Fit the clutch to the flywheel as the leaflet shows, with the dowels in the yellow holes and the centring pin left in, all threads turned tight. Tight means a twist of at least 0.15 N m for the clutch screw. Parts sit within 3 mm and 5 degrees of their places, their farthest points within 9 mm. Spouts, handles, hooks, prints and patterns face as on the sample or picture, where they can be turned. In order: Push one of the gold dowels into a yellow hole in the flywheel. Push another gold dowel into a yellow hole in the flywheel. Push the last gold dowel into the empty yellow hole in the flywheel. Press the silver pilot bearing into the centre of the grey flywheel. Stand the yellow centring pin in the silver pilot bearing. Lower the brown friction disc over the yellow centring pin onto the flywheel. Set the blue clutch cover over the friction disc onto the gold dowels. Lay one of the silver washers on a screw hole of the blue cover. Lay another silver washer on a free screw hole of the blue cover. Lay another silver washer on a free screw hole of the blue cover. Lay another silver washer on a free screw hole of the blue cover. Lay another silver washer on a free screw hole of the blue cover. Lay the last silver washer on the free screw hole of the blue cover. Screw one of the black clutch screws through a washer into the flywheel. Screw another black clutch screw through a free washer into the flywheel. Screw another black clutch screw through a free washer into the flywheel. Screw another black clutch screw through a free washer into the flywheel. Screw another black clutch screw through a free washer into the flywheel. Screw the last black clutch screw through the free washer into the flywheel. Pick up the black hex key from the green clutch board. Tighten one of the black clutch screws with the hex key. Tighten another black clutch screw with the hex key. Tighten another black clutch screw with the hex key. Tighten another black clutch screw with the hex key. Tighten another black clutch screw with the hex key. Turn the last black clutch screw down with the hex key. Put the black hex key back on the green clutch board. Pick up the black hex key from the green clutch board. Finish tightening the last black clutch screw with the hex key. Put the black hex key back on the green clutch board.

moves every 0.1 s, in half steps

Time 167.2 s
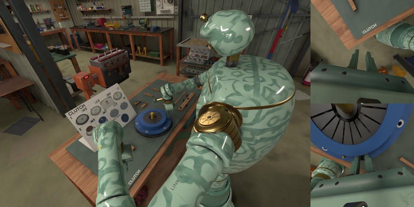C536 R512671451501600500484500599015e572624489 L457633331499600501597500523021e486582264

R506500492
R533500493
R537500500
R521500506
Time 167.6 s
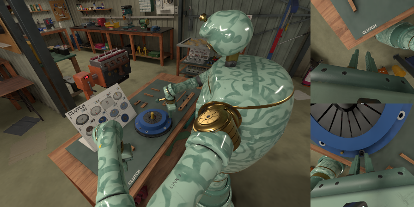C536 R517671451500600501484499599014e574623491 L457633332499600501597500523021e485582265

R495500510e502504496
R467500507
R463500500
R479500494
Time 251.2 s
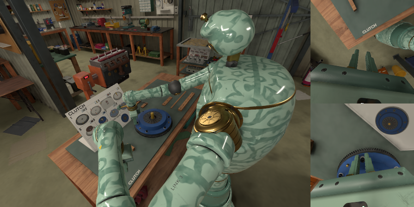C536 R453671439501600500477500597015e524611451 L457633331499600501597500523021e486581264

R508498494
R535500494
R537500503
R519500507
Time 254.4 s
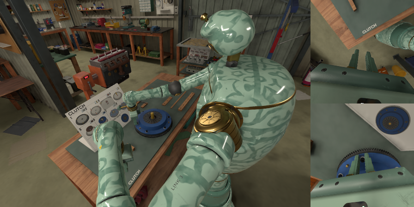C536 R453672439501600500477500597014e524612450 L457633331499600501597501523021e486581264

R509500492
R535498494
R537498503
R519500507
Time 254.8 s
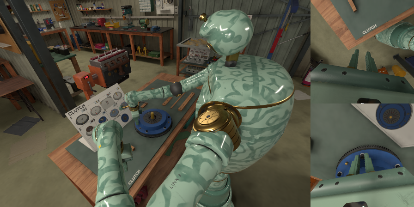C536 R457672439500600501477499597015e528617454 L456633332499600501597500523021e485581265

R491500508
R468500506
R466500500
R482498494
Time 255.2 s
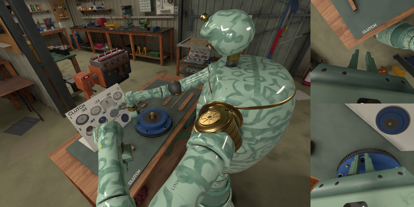C536 R454672439501600500477500597015e524612450 L457633331499600501597501523021e486581264

R508500494
R533498496
R534500500
R519500497
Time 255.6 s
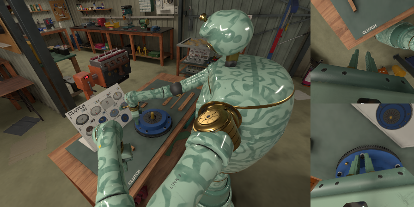C536 R457672439500600501477499597015e528617454 L457633332499600501597500523021e485581265

hold
hold
hold
R503500500
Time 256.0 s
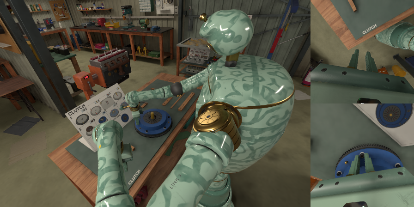C536 R458672440500600502477498597015e528617454 L456633332499600501597500523021e485581265

R498498507
R484498509
R470498505
R476498497
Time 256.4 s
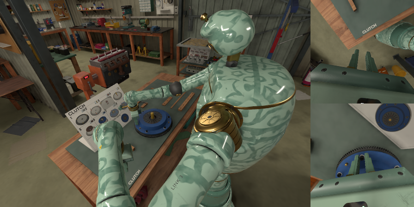C536 R456672440500600500477500597016e525614451 L457633331499600501597501523021e486581264

R494498492
R518498493
R534500497
R525500505
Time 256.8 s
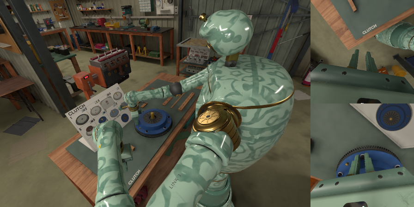C536 R457672439500600501477499597015e527617453 L456633332499600501597500523021e485581265

R505500509
R484500509
R470500505
R477498498
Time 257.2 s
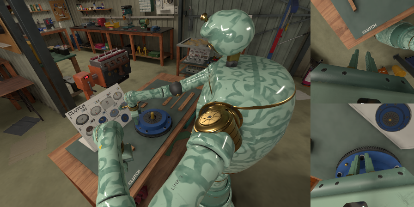C536 R456672440500600500477500597015e525614451 L457633331499600501597500523021e486581264

R495498494
R513500494
R530500498
R523498502
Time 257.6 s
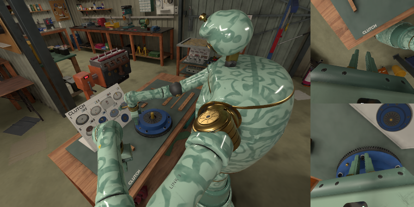C536 R456672439500600501477499597015e527616453 L456633332499600501597500523021e485581265

R510498502
hold
hold
hold
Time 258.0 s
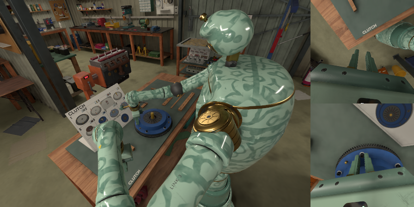C536 R458672440500600501477499597014e528617454 L457633332499600501597500523021e485581264

R497500500500500500508
R493498501
R496486501
R498470501
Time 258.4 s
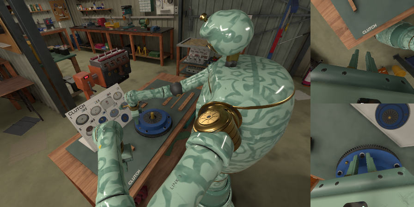C536 R457670440500600501477499597022e527616453 L457633332499600501597500523021e486581264

R500456500e493484514
R501450502
R501456502
R500470500
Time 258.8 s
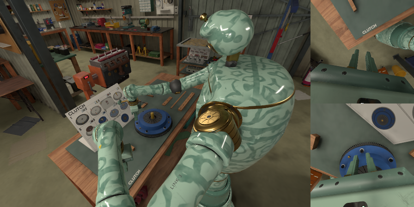C536 R457661440500600501477499597022e526613456 L457633332499600501597500523021e486581264

R502484499
hold
hold
R500500500
B500499501
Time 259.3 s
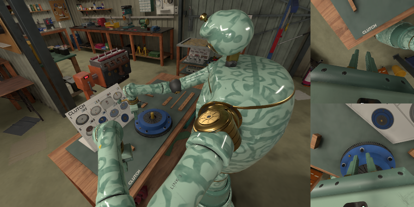C536 R456659440500600501477499597022e526612456 L457633332499600501597500523021e485581264

B498495507
B495486519
B492476532
B490467544
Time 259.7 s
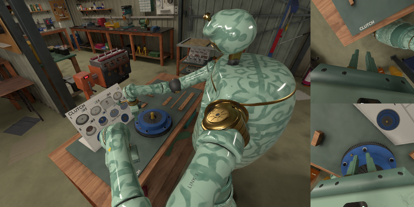C536 R457659437500600501470499595022e525612458 L465633329499600501596500530021e496581264

B488460553
B487455559
B486452562
B486452563
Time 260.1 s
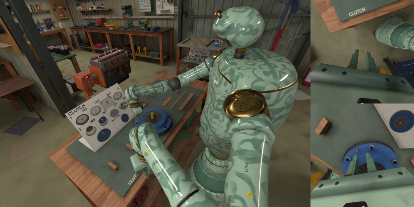C536 R461659431500600501453499588022e524612464 L489633326499600501588500547021e529581268

B487454561
B488459555
B490465546
B492473536
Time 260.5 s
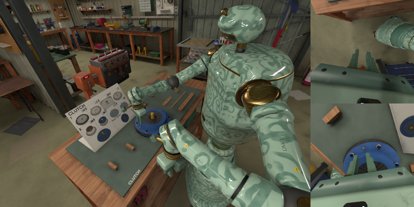C536 R465659427500600501441499581022e522612469 L507633328499600501581501559021e560581277

B494483523
B497493510
hold
hold
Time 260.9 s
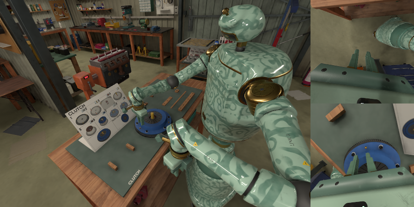C536 R466659425500600501437499578022e521612470 L512633328499600501578500562021e567581280

hold
hold
hold
hold
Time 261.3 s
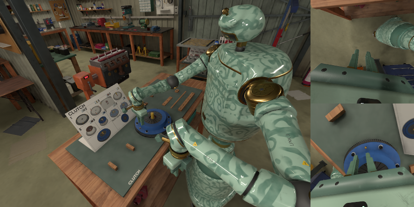C536 R466659425500600501437499578022e521612470 L512633328499600501578500562021e567581280

hold
R500498513501494502491
R499498527503484503500
R496498545504476505500
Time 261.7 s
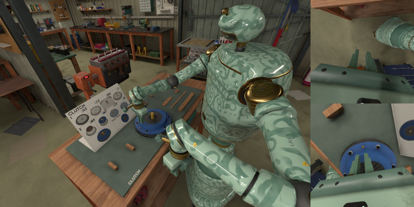C536 R465659429498600502431497572013e521613472 L512633328499600501578500562021e567581280

R495498556507470505500
R496498561508466506500
R496498561506464508500
R495500562505464509500
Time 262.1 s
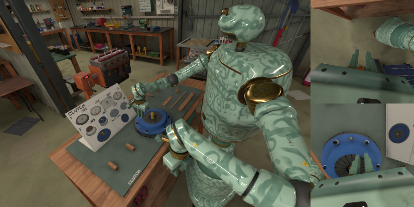C536 R464658441493600506417491555013e523615483 L512633328499600501578500562021e567581280

R495502562505466509500
R495502559505466509500
R495502559505464509500
R495502559502466509500
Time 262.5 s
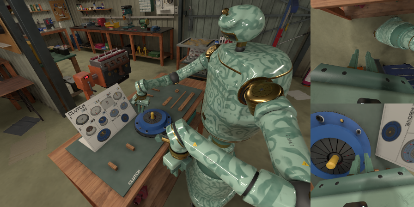C536 R463659454484599506406483530013e527617495 L512633328499600501578500562021e567581280

R494504558502466509500
R494506558502466509500
R495506559501466510500
R495506559501464510500
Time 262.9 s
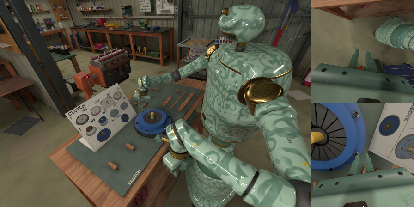C536 R462660469476597501403476501013e533619507 L512633328499600501578500562021e567581280

R495508556501464510500
R494508558499466511500
R495510556498466510500
R496510558498464510500
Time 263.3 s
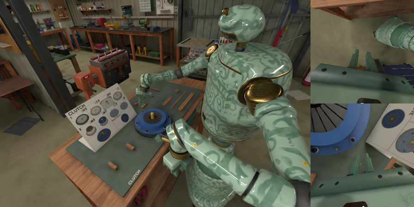C536 R461662481469595493408469475013e540619517 L512633328499600501578500562021e567581280

R496512558498464510500
R496512558496464508500
R497512555495464510500
R497514555495466510500
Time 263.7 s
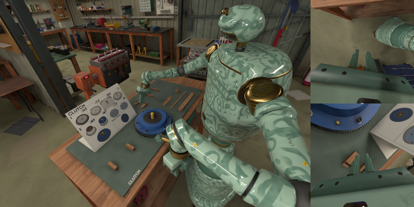C536 R460665494467592481421462453013e546617524 L512633328499600501578500562021e567581280

R497516555495466510500
R500516555494464508500
R500516555494464508500
R498516554494466508500
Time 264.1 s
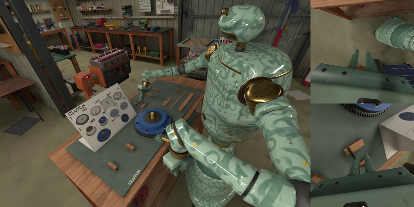C536 R460668505468590469436455438013e549616527 L512633328499600501578500562021e567581280

R499516548495468507500
R500512537497476505500
R499508524497484503500
R500504513498492501500
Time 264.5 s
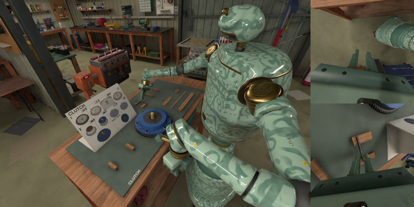C536 R459671513472587460450451429013e546616526 L512633328499600501578500562021e567581280

hold
hold
hold
R498510494
R495522491
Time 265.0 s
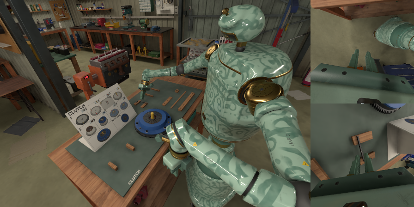C536 R459672513472587460451451428013e546616525 L512633328499600501578500562021e567581280

R494524490
R494520490
R495514494
R497508497
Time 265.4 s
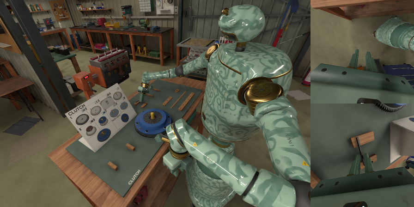C536 R458677512472587460451451428013e543617522 L512633328499600501578500562021e567581280

hold
hold
R502500499502500499487
hold
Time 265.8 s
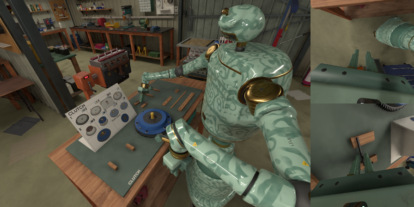C536 R458678511472587460451451428012e543617522 L512633328499600501578500562021e567581280

hold
hold
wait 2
R501492502504500499506
R502486506509500495500
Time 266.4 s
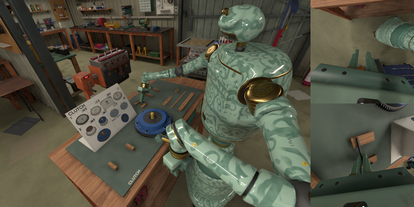C536 R458677511473588461450453427005e543617522 L512633328499600501578500562021e567581280

R507482512517500489500
R514482517523498483500
R520486527526498481500
R522490536529500481500
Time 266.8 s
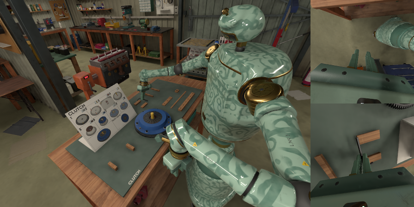C536 R461674515483595476446470421006e541613523 L512633328499600501578500562021e567581280

R522496536529500481500
R520502530527500482500
R514510520526500484500
R508514509521500485500
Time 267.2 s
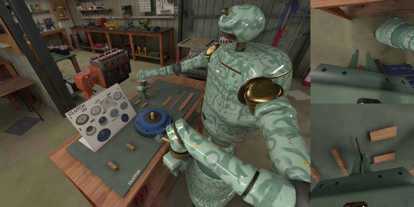C536 R465675522498600498444497417006e538611522 L512633328499600501578500562021e567581280

R502510499512500493500
R495502491503500497500
R493492488
R491486486
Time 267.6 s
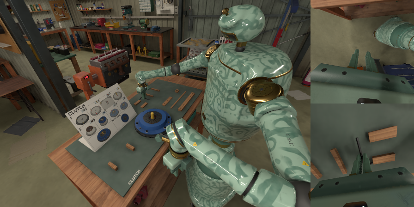C536 R464675521501600501443502418006e535610519 L512633328499600501578500562021e567581280

R490488482
R485490476
R482494473498498501506
R488498479
